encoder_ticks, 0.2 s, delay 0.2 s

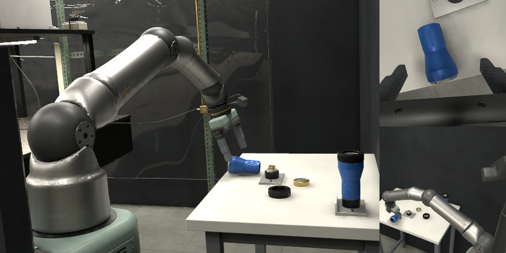R joints -3 63 7 52 -25 61 -73, 764 8 80, 13 -26 -96, -99 -2 -13, 105. Torso joints 579. Base. Camera -572 -633 410, 85 51 -16, 50 -86 -7
2019,2764,2127,2640,1758,2743,1216,105,579,0,0,2048

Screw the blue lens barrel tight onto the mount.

2016,2737,2141,2700,1723,2672,1131,105,579,0,0,2048
